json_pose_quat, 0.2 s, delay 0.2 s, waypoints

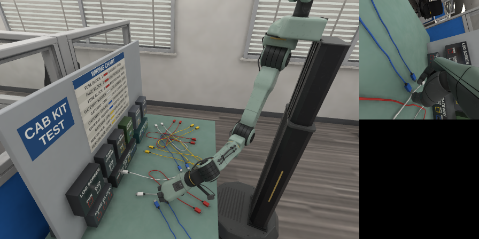R 394 562 50, 47 -33 -82, 58 82 0, 16, tips 19 32 149, 20 81 150, 8 53 90, -14 48 80. Base. Camera 145 1074 816, 31 -79 -53, -92 -39 4
{"arm": {"position": [0.394, 0.562, 0.050], "rotation": [0.287, 0.288, 0.909, -0.092], "gripper": 0.016, "thumb": [0.019, 0.032, 0.149], "index": [0.020, 0.081, 0.150], "middle": [0.008, 0.053, 0.090], "ring": [-0.014, 0.048, 0.080]}, "base": [0.000, 0.000, 0.000]}

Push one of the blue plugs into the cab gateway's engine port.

{"arm": {"position": [0.393, 0.563, 0.016], "rotation": [0.285, 0.292, 0.908, -0.092], "thumb": [0.020, 0.032, 0.148], "middle": [0.007, 0.052, 0.089]}, "base": [0.000, 0.000, -0.001]}
